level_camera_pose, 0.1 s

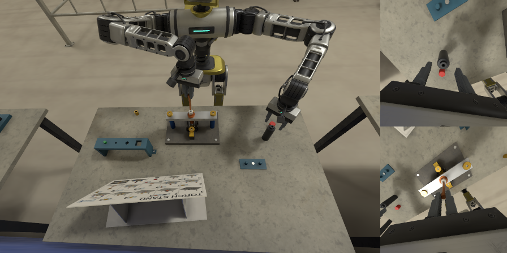R -41 529 501, 0 100 0, -92 0 38, 12. L 332 662 428, 0 100 0, -74 0 68, 57. Base. Camera 800, -6 84 54, 100 7 0
R490632375500600500408500538012 L583665357500600500426500568057 B500500500

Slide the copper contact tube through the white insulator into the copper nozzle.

R490636375500600500408500538000 L583666357
